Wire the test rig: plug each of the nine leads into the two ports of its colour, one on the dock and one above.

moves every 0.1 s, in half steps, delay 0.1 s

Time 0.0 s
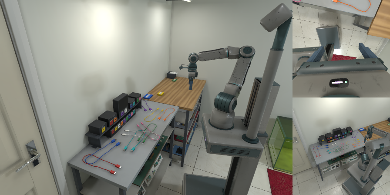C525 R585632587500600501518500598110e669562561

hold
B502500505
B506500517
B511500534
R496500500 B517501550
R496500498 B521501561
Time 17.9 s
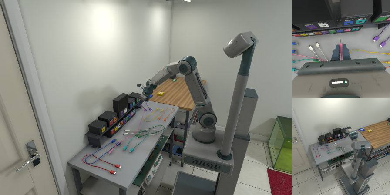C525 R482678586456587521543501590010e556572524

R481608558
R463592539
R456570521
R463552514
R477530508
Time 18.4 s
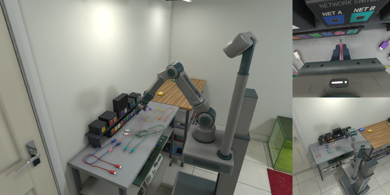C525 R474701597456587521543500590010e543586541

hold
hold
hold
hold
hold
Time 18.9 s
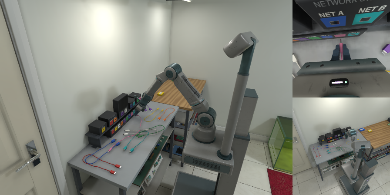C525 R473702597455587521543500590010e542587543

hold
R501498503
hold
hold
hold
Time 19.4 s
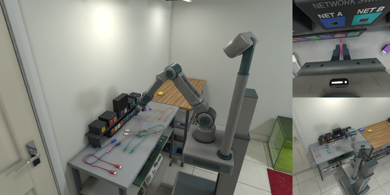C525 R473702597455587521543500590010e542587543

hold
hold
hold
hold
hold
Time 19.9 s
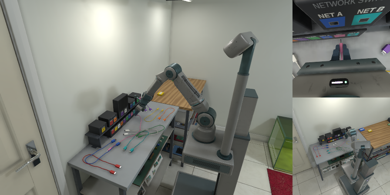C525 R473702597455587521543500590010e542587543

hold
R497500501
R494500499
R493500501e493504496
R493500501e493504496
R492500502e493504496
R489500503e492506498
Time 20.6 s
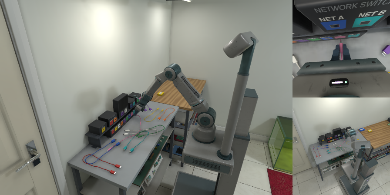C525 R471702597455587521543500590010e540588542

R490500506e492506498
R490500506e492506498
R488500505e492506498
R488502505e492508498
R485502506e491508500
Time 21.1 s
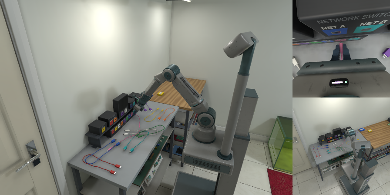C525 R469702598456587521543500590010e538589541

R484502507e491508500
R484502509e490508501
R481502510501500503500e490510501
R477502512
R474500513
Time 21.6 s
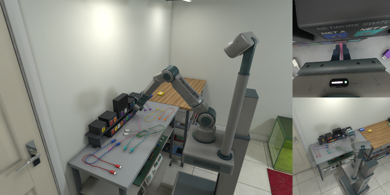C525 R468702599456588520543501590010e536591540

R474500513
R473500512
R497502501502500501500
R499500502503500504500
hold
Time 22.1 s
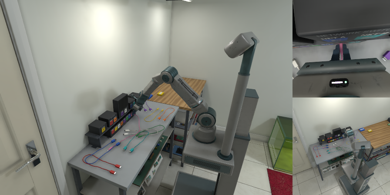C525 R467702599457588520543500590010e536591540

hold
hold
hold
R497498501503500504511
R501494498
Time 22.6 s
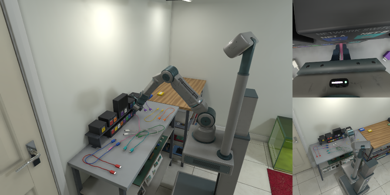C525 R467702599455587520542501591021e537590541

R513480493
R523458488
R528438474500496500500
R524432456500488500516
R499458424500474500500
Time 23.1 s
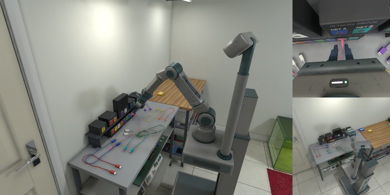C525 R472690594454587519539500592037e545581535

R472490398498462499509
R458508385498452499500e501496487
R456508382500448500500
R456510382500446500500
R454512381500444500500
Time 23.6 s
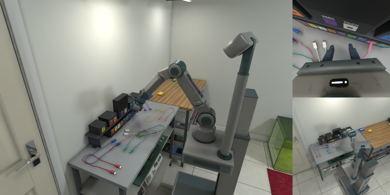C525 R462690564450587498497500600046e546580531

R456512382499444502500
R456510382499446502500
R455510384500446500500
R456510382500446500500e461526479
R457512383498446499500e458530477
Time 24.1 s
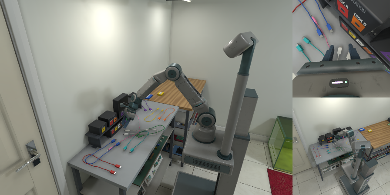C525 R450694532458587474448500585046e538585528

R457512383497446501500e454536477
R456512384499450502500
R458512385500456500500
R464516400500470500500
R469520419499484502500
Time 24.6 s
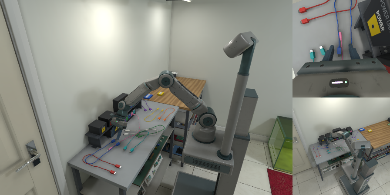C525 R439697502473587459417501556046e526595520

R479526447499494502500
R488530473
R493522492500500500500
hold
hold
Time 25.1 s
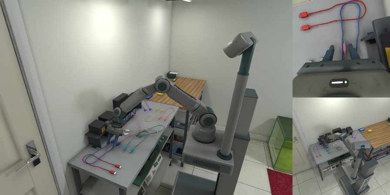C525 R435703494474587458416501554046e522600517

R502500501
R500500500500502500480
R498502504497508501500
R495504504496518503500
R494506506495526504500
R494504506494528506500
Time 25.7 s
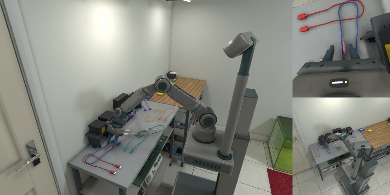C525 R435703495469585459421501561037e523599518

R494504506493530508500
R494504506493532508500
R495506504494532506500
R495508504494530506500
R497512505497526505500
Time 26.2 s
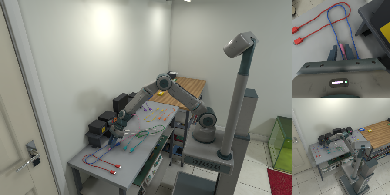C525 R433705496452581465442500581026e525597522

R497514505498520504500
R497518501498510504500
R498520504499504502500
R495512509
R493504512500500500494
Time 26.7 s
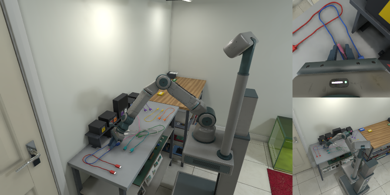C525 R432709497446579470452500588026e524600528

R491500516e498502492
R490500518
R492504510
R498512504
hold
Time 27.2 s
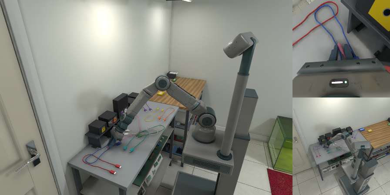C525 R430710500446579470452500588020e523601527

hold
hold
R500506500500500500480
hold
hold
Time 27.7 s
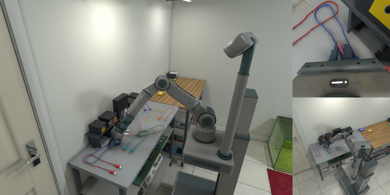C525 R430710500446578470452501588009e523602528

R501506503501500498500
hold
hold
R501492503
R501478503
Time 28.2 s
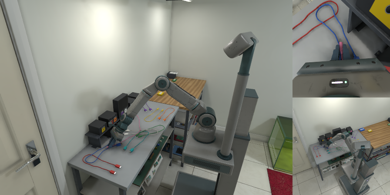C525 R430710500446579470452501588010e523601527

R504460497
R507454495
R505470498
R503490499
hold
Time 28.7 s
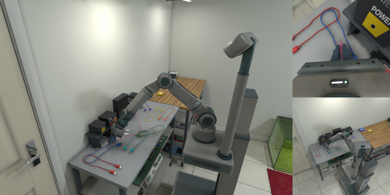C525 R431702500446579470452500588010e527595523

hold
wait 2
R498500499
hold
hold
R500502500
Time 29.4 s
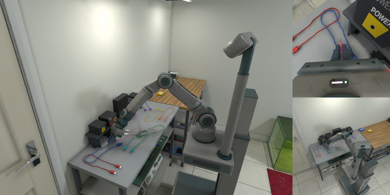C525 R431702500446579470452501588010e526595523

hold
R500500500
hold
R501486503
R502464505
R512452523
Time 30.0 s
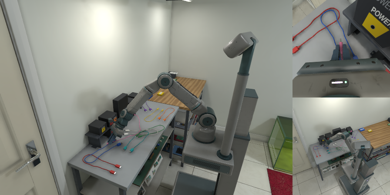C525 R431700500446579470452501588010e528593521

R529458555
R544472586500502500500
R554482605500506500500e544470552
R558486614500512500500e548472549
R559486617500518500500e550472546
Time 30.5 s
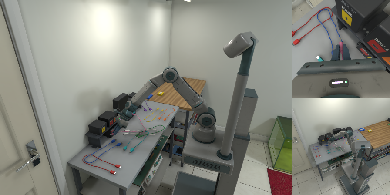C525 R441692520445579472455500589010e539585532

R560486618500524500500e551474540
R561488616500528500500
R561488616500530500500
R559486617501532498500
R559486617501532498500
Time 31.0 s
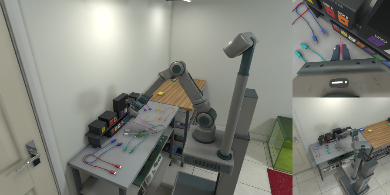C525 R458688552440579486478500597010e553579541

R559488617500532500500
R560488618500532500500
R559486617500530500500
R560486615500530500500e521492507
R559486617500532500500
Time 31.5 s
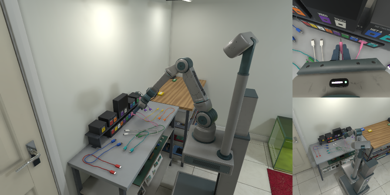C525 R474684583438579504507501600010e562576546

R559486617501532498500
R559486617501532498500
R560488618500530500500
R559488617502526501500
R547492609502520501500
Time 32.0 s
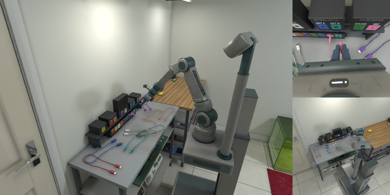C525 R490681615442579521535501594010e565577551

R522498592500512500500
R496506569
R474508543501502498500
R471506519
R483502506
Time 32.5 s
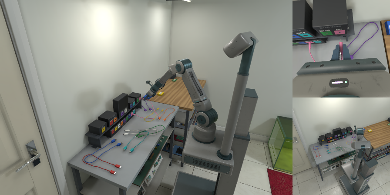C525 R492681634444579525542500591010e560583557

hold
hold
hold
hold
hold
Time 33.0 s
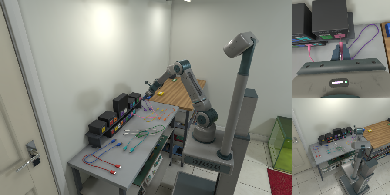C525 R491682634445579526542500591010e560583558

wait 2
R497502501
R495502502499500502500
R492502502
R494502503
R491502504
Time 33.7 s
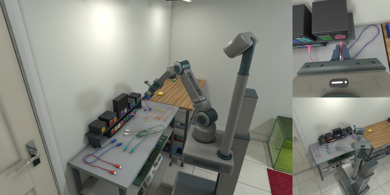C525 R489682635444579526542501591010e559584558

R491500504
R488500505
R484500507
R481500510
R477500512
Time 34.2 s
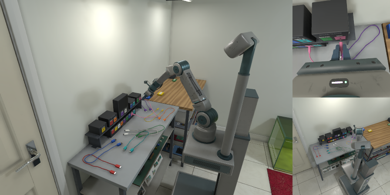C525 R489682635445580524542501591010e557585559

R472500514
R496502503502502501500
hold
hold
hold
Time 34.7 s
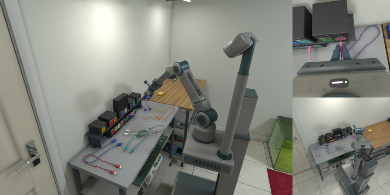C525 R488682635445579525542501591010e558585558

R499504502500500500500
hold
R501504503
R504502500500502500500
R508502498
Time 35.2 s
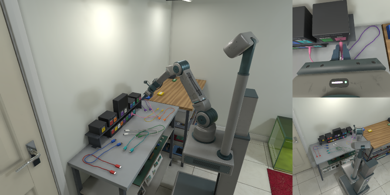C525 R488682635444579525542501591010e559584559

R511502497
hold
hold
hold
R498500499
R496500498
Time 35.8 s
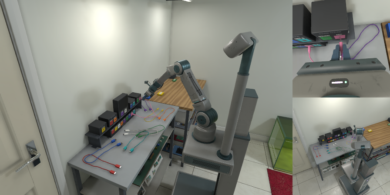C525 R490682635444579526543501590010e559584558

R496500500502498501500
hold
R497500501500500500500
R492500502
R489500503
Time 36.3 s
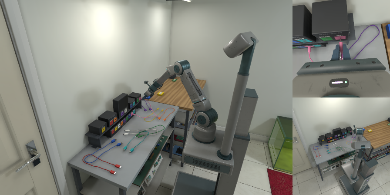C525 R489682635444579526542500591010e559584559

R488500505
R487502507
R487502507
R484502507
R484502507
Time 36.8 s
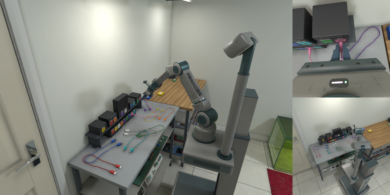C525 R487682636444579525542501591010e557586559

R481502510
R478502511
R475502512
R478502511
R474502513
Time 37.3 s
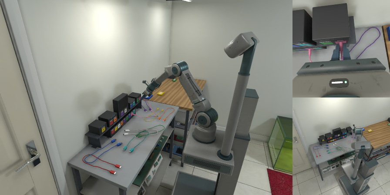C525 R486682636445580525542501591010e555587559

R496504503500500500500
R496504503504500502500
hold
hold
hold
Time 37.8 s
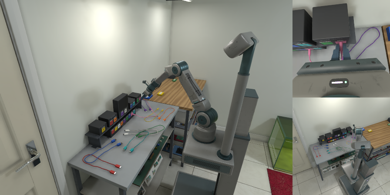C525 R486682636445579526542500591010e556586559

hold
R499502502501500503511
R503500499
R516484495
R527462485
R535450467500498500500
